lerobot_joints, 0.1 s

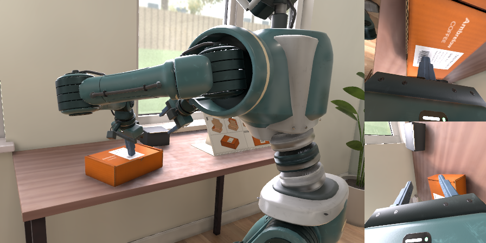R joints 101 21 -121 124 -144 92 28, 473 -105 175, 79 -20 -58, -59 -1 -81, 66. L joints 78 31 -94 92 80 -58 154, 506 48 84, 16 -34 -93, 99 6 15, 0. Torso joints 356. Base. Camera -240 721 410, 60 -78 -20, -79 -62 4
{"right_j1.pos": 101.1, "right_j2.pos": 21.3, "right_j3.pos": -121.1, "right_j4.pos": 123.8, "right_j5.pos": -143.8, "right_j6.pos": 92.2, "right_j7.pos": 28.0, "right_grip.pos": 60, "left_j1.pos": 77.7, "left_j2.pos": 30.8, "left_j3.pos": -94.0, "left_j4.pos": 91.9, "left_j5.pos": 80.0, "left_j6.pos": -58.4, "left_j7.pos": 153.8, "left_grip.pos": 0, "t1.pos": 356.4, "forward.pos": 0.0, "left.pos": 0.0, "turn_left.pos": 0.0}

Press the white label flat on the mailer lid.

{"right_j1.pos": 101.2, "right_j2.pos": 21.3, "right_j3.pos": -121.0, "right_j4.pos": 123.9, "right_j5.pos": -143.7, "right_j6.pos": 92.3, "right_j7.pos": 28.0, "right_grip.pos": 60, "left_j1.pos": 77.9, "left_j2.pos": 30.6, "left_j3.pos": -93.7, "left_j4.pos": 91.9, "left_j5.pos": 80.7, "left_j6.pos": -59.3, "left_j7.pos": 153.6, "left_grip.pos": 0, "t1.pos": 355.9, "forward.pos": 0.0, "left.pos": 0.0, "turn_left.pos": 0.0}
